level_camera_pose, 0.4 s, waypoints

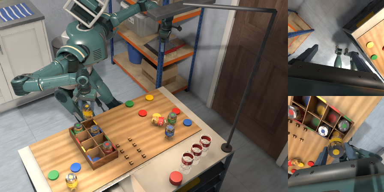R -265 1092 1113, 0 100 -1, -99 0 17, 51. L 175 1039 1670, 0 100 0, -33 0 -95, 110. Base. Camera 1292, 2 67 75, 100 -4 0
R434773528500600499401500517051 L544760668500600500467500405110 B500500500

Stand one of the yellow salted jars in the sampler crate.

R434786528501600499401501517049
